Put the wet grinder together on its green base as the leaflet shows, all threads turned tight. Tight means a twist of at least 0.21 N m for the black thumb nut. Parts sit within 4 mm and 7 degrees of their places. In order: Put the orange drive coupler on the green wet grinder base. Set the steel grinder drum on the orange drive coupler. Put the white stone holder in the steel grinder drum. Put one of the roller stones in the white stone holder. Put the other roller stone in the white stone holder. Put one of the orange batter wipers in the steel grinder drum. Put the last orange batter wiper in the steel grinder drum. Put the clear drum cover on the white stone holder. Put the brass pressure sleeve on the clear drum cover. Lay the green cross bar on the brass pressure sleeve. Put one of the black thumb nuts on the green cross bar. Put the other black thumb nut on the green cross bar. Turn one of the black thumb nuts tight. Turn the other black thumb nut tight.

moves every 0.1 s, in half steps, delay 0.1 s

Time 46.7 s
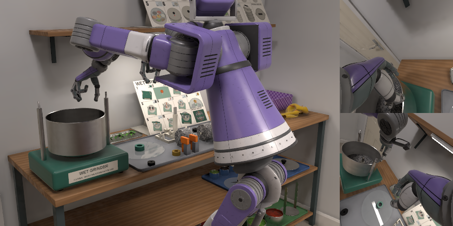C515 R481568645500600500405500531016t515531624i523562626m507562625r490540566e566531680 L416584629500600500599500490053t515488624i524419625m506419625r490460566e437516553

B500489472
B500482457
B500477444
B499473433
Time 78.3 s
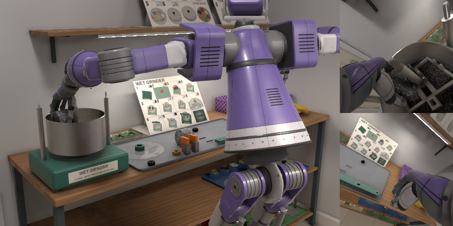C515 R634579703500600500449500586016t515531624i523562626m507562625r490540566e688526620 L402596593488599491561500421078t514499624i521406626m504405625r488406622e463535517

L504504502
hold
L504504502
Lt505464497m500511500r500505500
hold
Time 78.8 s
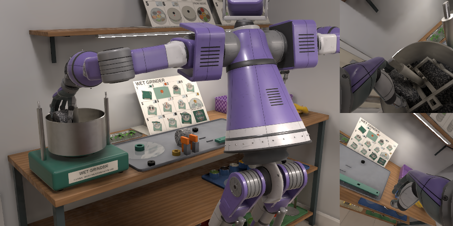C515 R634579703500600500449500586016t515531624i523562626m507562625r490540566e688526620 L402596593488599491561501421078t515499624i521406626m504405626r488406622e463535517

hold
L500504502
L498502504
L500502502
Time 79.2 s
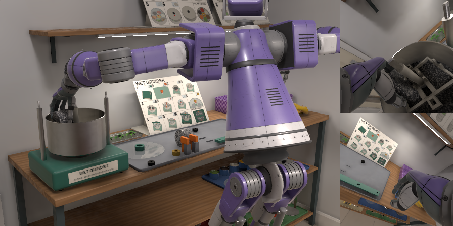C515 R634579702500600500449500586016t515531624i523562626m507562625r490540566e688526620 L402596593488599491561500421078t515499624i520406626m504405626r488406622e463535517

L502502500
L504502498
L504502498
L506502499
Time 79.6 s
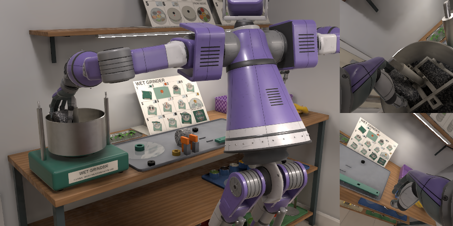C515 R634579703500600500449500586016t515531624i523562626m507562625r490540566e688526620 L402596592488599491561500421078t516499624i521406626m504405626r488406621e464535517

L508502501
L508502503
L506502503t502464496m500510499r500505500
L505502506
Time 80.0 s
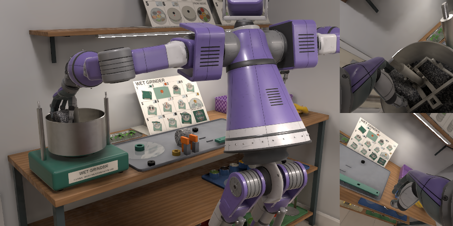C515 R634579703500600500449500586016t515531624i523562626m507562625r490540566e688526620 L402596592487599491561501421078t516499624i520406626m503405626r487407621e464535516

L505504507
L503504508
L501504506
L498504502
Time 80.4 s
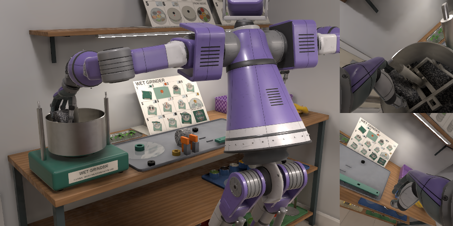C515 R634579702500600500449500586016t515531624i523562626m507562625r490540566e688526620 L402596593488599491561500421078t514499624i520406626m503405626r487406621e463535517

L498504502
L500504500
L504504500
hold
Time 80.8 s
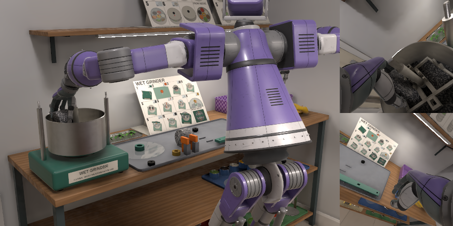C515 R634579703500600500449500586016t515531624i523562626m507562625r490540566e688526620 L402596593488599491561500421078t515499624i520406626m503405626r487406621e463535517

L504504502
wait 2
L504494502
L504484502
L502476502
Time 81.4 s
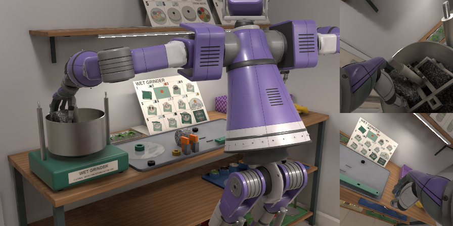C515 R634579703500600500449500586016t515531624i523562626m507562625r490540566e688526620 L402595593488599491561500421078t517499624i520406626m503405626r487407621e464535517

L500472502t500464497m501510499r500506500
L502478500
Lt498464496
hold
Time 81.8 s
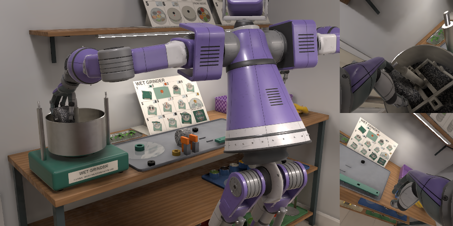C515 R634579703500600500449500586016t515531624i523562626m507562625r490540566e688526620 L402592593488599491561500421078t518499624i521406626m504406626r487407621e464534516

Lt497464496
L500496500
L498502500
L498508500502498498500
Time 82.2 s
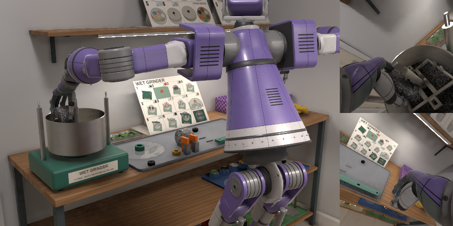C515 R634579703500600500449500586016t515531624i523562626m507562625r490540566e688526620 L402592593488599491561500421078t516499624i521406626m504405626r487407621e464534517

L498512500
L500512500
L502510500e500506500
L502508500e500506500
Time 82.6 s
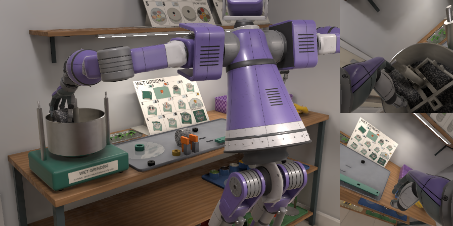C515 R634579703500600500449500586016t515531624i523562626m507562625r490540566e688526620 L402595593490599491562500422078t516499624i521406626m504405626r487407621e463535517

L500502500t498464496e500504500
hold
hold
hold
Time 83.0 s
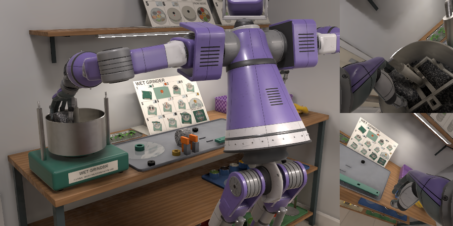C515 R634579703500600500449500586016t515531624i523562626m507562625r490540566e688526620 L402597593490599491562500422078t515499624i521406626m504405626r487407621e463535517

L502506500
L502516500
L502526500
L500530500
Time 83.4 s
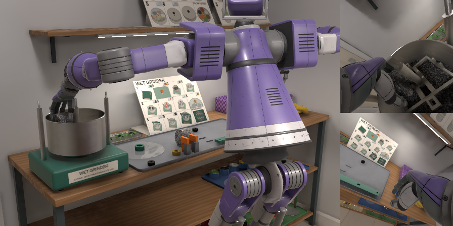C515 R634579703500600500449500586016t515531624i523562626m507562625r490540566e688526620 L402600593490599491562500422078t515499624i521406626m504405626r487407621e463535518

L500532500
L502532500
L502528500
L502522500
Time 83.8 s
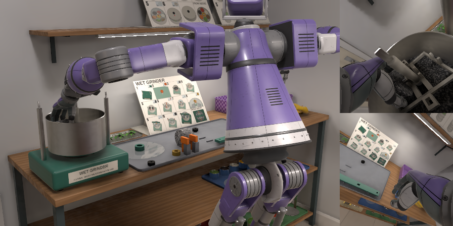C515 R634579703500600500449500586016t515531624i523562626m507562625r490540566e688526620 L402607593490599491562500422078t515499624i521406626m504405626r487407621e461535519

Le498504502
L502500500
hold
hold
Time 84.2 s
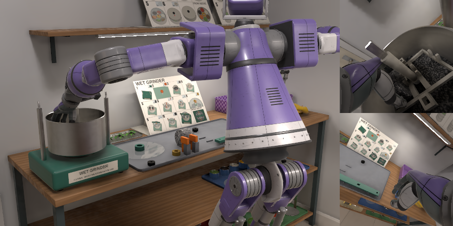C515 R634579703500600500449500586016t515531624i523562626m507562625r490540566e688526620 L402609593489599491562500422078t515499624i521406626m504405626r487406621e461536520

L500502500t499473499i500515501m501508500r501505501
Lt499491501i500505501m500503500r500502500
L500500498t500501500i500499500m500499500r500499500
L500496498t500501500i500499500m500499500
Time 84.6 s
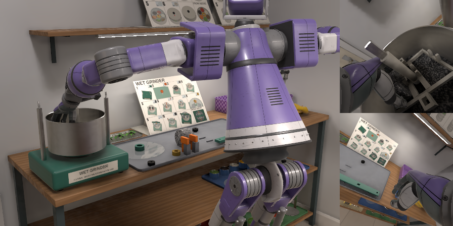C515 R634579703500600500449500586016t515531624i523562626m507562625r490540566e688526620 L402609593489599491562500422081t515501624i521405626m504404626r488406621e461536520

L500486498t500501500i500498500m500498500r500498500
L500470500t500501500i500498500m500498500r500497500
L502440500t500506500i500496500m500494500r500493500e511502489
L502414502t500508500i500495500m500493500r500493500e514502484
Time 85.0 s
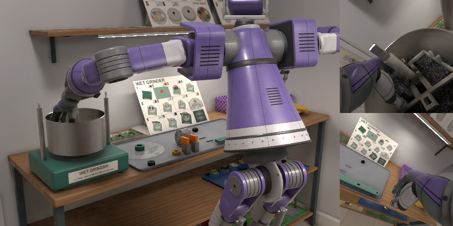C515 R634579703500600500449500586016t515531624i523562626m507562625r490540566e688526620 L402605593489599491562500422084t515502624i521402626m504402626r488403621e462535518

L511408507i500496500m500496500
L520408520t500502500r500498501
L545432539
L565450557
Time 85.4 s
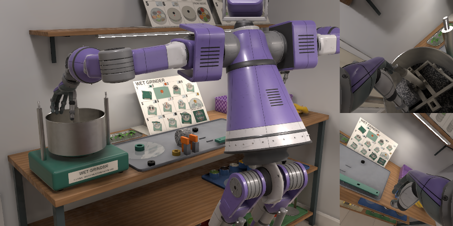C515 R634579703500600500449500586016t515531624i523562626m507562625r490540566e688527620 L405587595489599492562500422096t515509624i521399626m504397626r488397621e464534517

L580472569e482500520
L587488575e475504531
L590502578
L589514576
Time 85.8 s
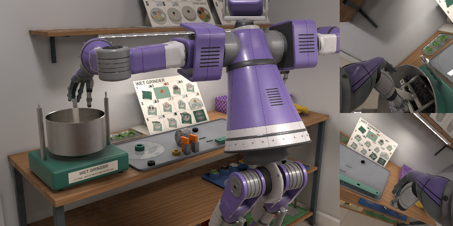C515 R634579703500600500449500586016t515531624i523562626m507562625r490540566e688527620 L424582611489599491562500422095t515509624i521399626m504397626r488397622e459534522

L591518576
L591522574502502498500
L591526574
L587528573
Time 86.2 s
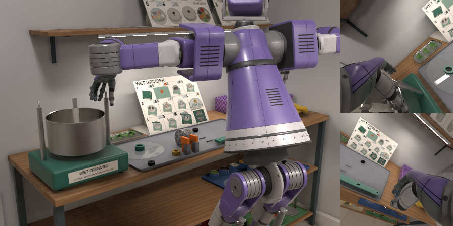C515 R634579703500600500449500586016t515531624i523562626m507562625r490540566e688527620 L442586627489599492562500421095t515509624i521399626m504397626r488397622e451532536

L589530572
L591532574e468492621
L589534570e478496625
L586532569e489498628
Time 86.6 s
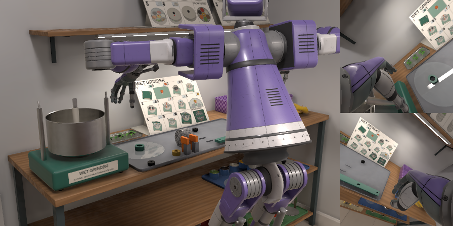C515 R634579703500600500449500586016t515531624i523562626m507562625r490540566e688526620 L458592640490599492562500421095t515509624i521399626m504397626r488397622e444531560

L592540568500500498500
L590538568
L592540566
L590538562e536524623
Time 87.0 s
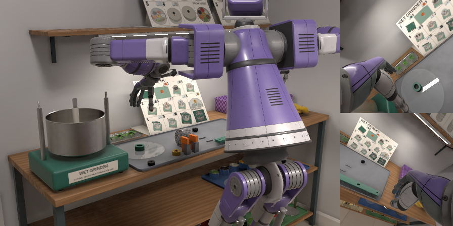C515 R634579703500600500449500586016t515531624i523562626m507562625r490540566e688526620 L479601655490599492562500421095t515509624i521399626m504397626r488397622e446534588

L591542560e546528618
L593544558502500500500e555532610
L597548553e562540602
L598546547e569542593
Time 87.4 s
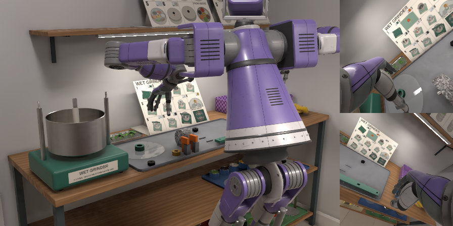C515 R634579703500600500449500586016t515531624i523562626m507562625r490540566e688526620 L498610667490599492562500422095t515509624i521399626m504397626r488397622e457541611

L595548535e571544576
L587546522e567540561
L566536511
L543524503
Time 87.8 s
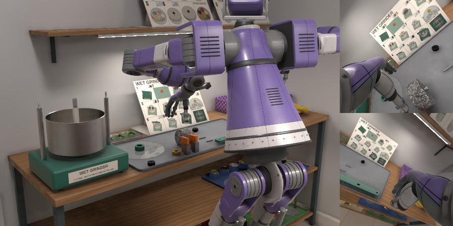C515 R634579703500600500449500586016t515531624i523562626m507562625r490540566e688526620 L514618672490599492562500422095t515509624i521399626m504397626r488397622e471549624

L520510500
hold
hold
L500500500500500498500
